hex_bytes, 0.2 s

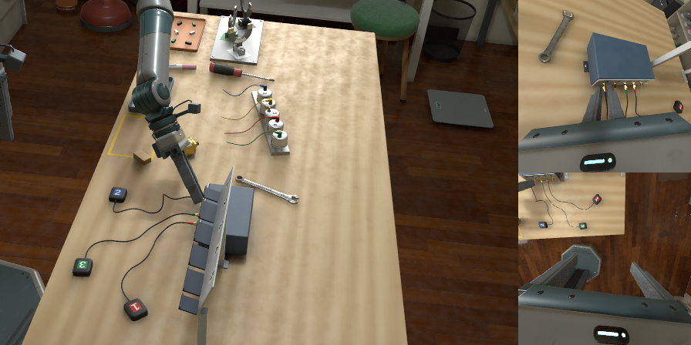R -402 746 930, 0 100 0, -27 0 -96, 128. L -61 1102 1267, 46 76 -46, -7 -48 -87, 14. Camera 1136, 5 63 78, 100 -8 0

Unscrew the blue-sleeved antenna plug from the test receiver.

8017FD8008008007FF0007F380C7FCA397EC941D38
